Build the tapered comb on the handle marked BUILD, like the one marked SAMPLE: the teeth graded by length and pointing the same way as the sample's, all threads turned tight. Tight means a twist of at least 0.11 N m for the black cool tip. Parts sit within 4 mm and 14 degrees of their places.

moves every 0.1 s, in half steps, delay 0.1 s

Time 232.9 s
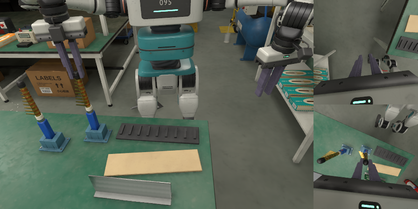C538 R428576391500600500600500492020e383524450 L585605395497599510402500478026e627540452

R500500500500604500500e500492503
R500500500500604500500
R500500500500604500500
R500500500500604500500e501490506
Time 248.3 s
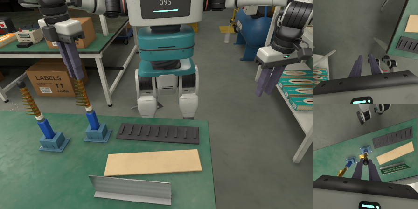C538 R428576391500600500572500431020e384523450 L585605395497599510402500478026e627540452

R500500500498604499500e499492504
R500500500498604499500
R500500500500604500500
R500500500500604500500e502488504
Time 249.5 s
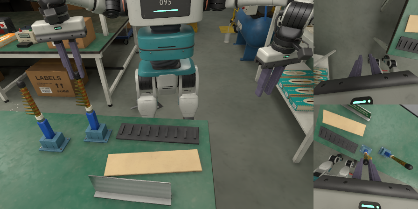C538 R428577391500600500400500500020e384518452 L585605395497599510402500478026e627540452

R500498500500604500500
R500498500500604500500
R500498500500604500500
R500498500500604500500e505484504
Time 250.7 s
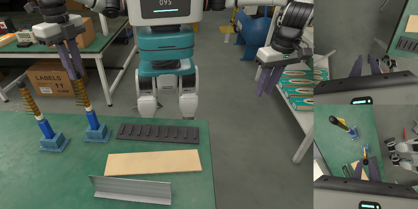C538 R428577391500600500555500584020e387510454 L585605395497599510402500478026e627540452

hold
hold
R500498500500500500510
R500498500500500500508
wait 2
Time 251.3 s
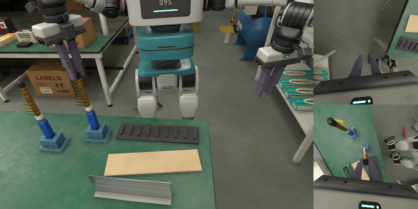C538 R428576391500600500556500583030e387510454 L585605395497599510402500478026e627540452

hold
hold
R500502500500476500500
R500500500500434500500
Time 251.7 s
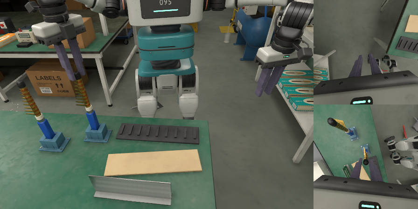C538 R428576391500600500549500587028e387511454 L585605395497599510402500478026e627540452

R500500500500406500500e498508496
R500500500500398500500
R502500501500396500500
R500500500500396500500
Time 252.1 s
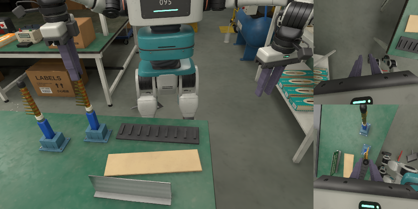C538 R428576391500600500477500597028e386513453 L585605395497599510402500478026e627540452

R500502500500396500500
R500500500500398500500e498506499
R500500500499398502500
R500498500499396502500
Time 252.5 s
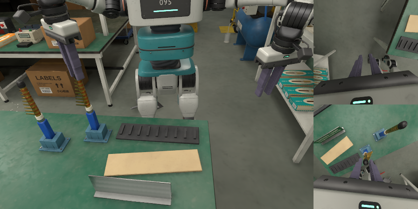C538 R428576391500600500415500552028e385516452 L585605395497599510402500478026e627540452

R500500500500396500500
R500502500501396498500
R498500499500396500500e498506499
R500500500500396500500
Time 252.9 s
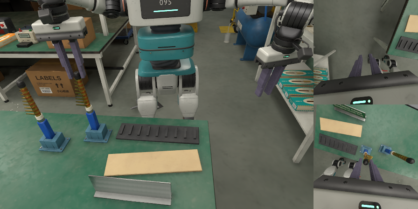C538 R428576391500600500403500476028e384518452 L585605395497599510402500478026e627540452

R502500501500396500500
R500500500500398500500
R498500499500398500500e498504499
R500500500500396500500
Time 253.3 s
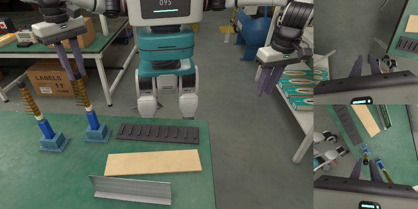C538 R428576391500600500449500414028e384520451 L585605395497599510402500478026e627540452

R500500500500396500500
R500502500500396500500
R500500500500396500500e500508497
R500500500500396500500
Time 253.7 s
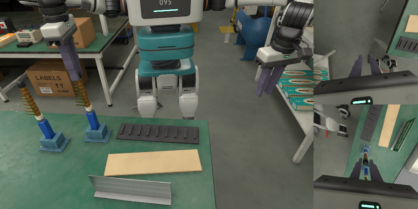C538 R428577391500600500525500403028e384522450 L585605395497599510402500478026e627540452

R500498500500396500500
R500500500500398500500e501500498
R500502500500398500500
R500500500500396500500
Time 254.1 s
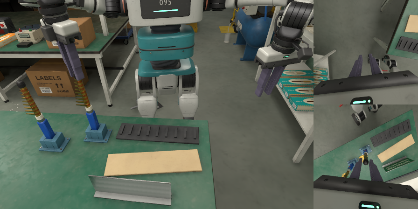C538 R428576391501600500586499450028e383523450 L585605395497599510402500478026e627540452

R500500500500420500500
R500500500499462502500
hold
hold
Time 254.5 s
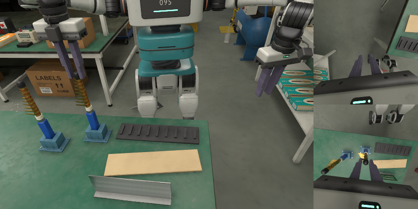C538 R428576391500600500599500484028e383525450 L585605395497599510402500478026e627540452

R500500500500500500486
hold
hold
hold
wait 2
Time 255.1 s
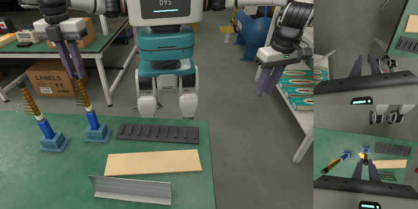C538 R428576391500600500599500484020e383524450 L585605395497599510402500478026e627540452

R500500500500524500500
R500500500500568500500
R500500500501598498500e503486502
R500500500501606498500
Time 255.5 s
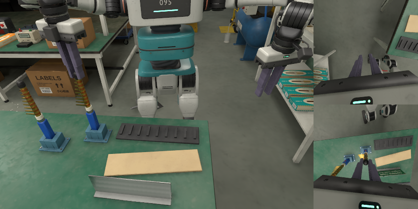C538 R428577391500600500583500444020e384523450 L585605395497599510402500478026e627540452

R500500500500608500500
R500498500500608500500
R500498500500608500500
R500498500500608500500e502488504
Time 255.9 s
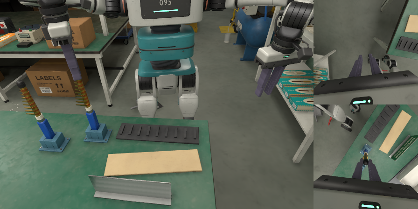C538 R428577391500600500515500401020e384522450 L585605395497599510402500478026e627541452

R500498500500608500500
R500498500500608500500
R500498500500608500500
R500498500500608500500e502486504
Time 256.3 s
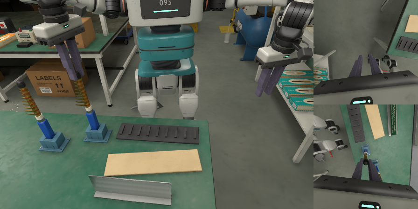C538 R428577391500600500438500422020e384520451 L585605395497599510402500478026e627541452

R500498500500608500500
R500498500500608500500
R500498500499606502500
R500498500499606502500e504486505
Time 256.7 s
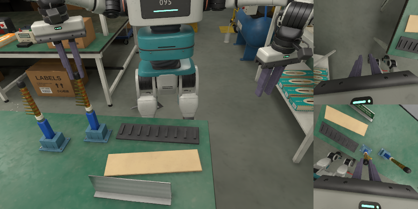C538 R428577391500600500400500492020e385518452 L585605395497599510402500478026e627540452

R500498500500608500500
R500498500500608500500
R500498500499608502500
R502498501499608502500e505482504
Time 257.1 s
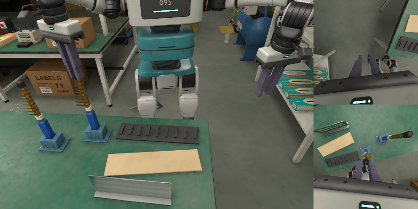C538 R428577391500600500426500568020e385516452 L585605395497599510402500478026e627541452

R500498500500608500500
R500498500500608500500
R500498500500608500500
R500498500500608500500e506484505
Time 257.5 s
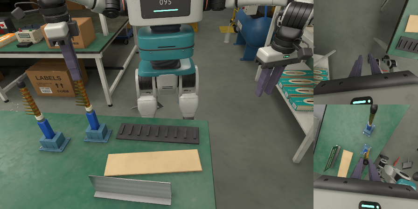C538 R428577391500600500498500600021e386513453 L585605395497599510402500478026e627540452

R500498500500594500500
R500498500500564500500
R500498500500540500504
R500500500500524500500
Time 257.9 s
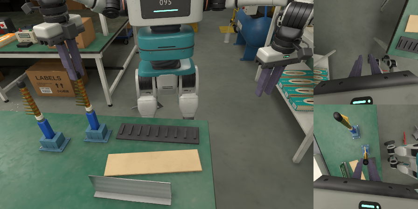C538 R428576391500600500548500588021e387511454 L585605395497599510402500478026e627540452

R500500500500514500500
R500500500500508500500
R500500500500506500500
hold
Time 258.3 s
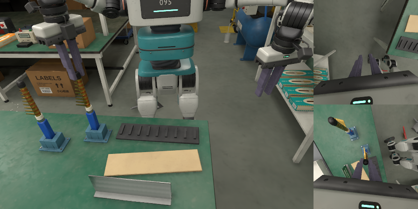C538 R428576391500600500555500584020e387511454 L585605395497599510402500478026e627540452

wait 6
R498502499
hold
R500502500500500500500
hold
R500502500500500500510
R500502500500500500508
hold
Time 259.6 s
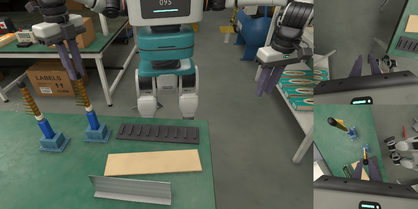C538 R428576391500600500555500584020e387511454 L585605395497599510402500478026e627540452

hold
R500500500500492500500
R500498500500454500500
R500498500500414500500e497508498
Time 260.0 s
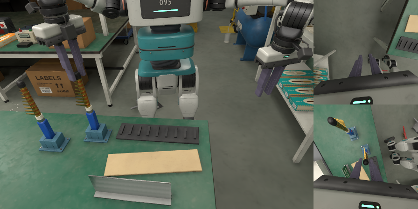C538 R428577391500600500549500587028e386511454 L585605395497599510402500478026e627540452

R500500500500396500500
R500502500500392500500
R498502499500392500500e497510498
R500500500500392500500
